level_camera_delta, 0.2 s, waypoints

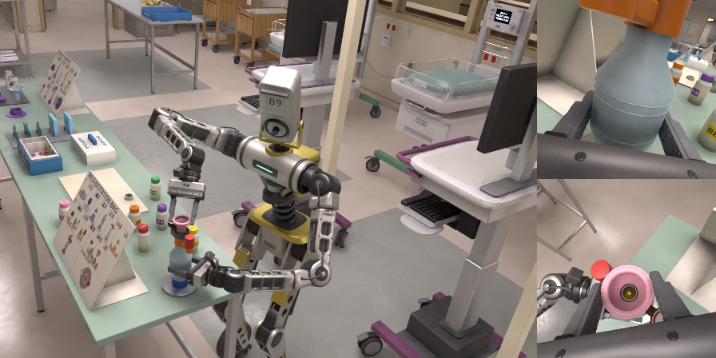R -184 894 1381, -6 76 -64, -100 0 10, 56. L -190 1065 1385, -89 8 45, 45 0 89, 70. Base. Camera 1159, 5 46 88, 100 -10 0

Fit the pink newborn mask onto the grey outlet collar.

R499517500504501500490 L500501500500500499490
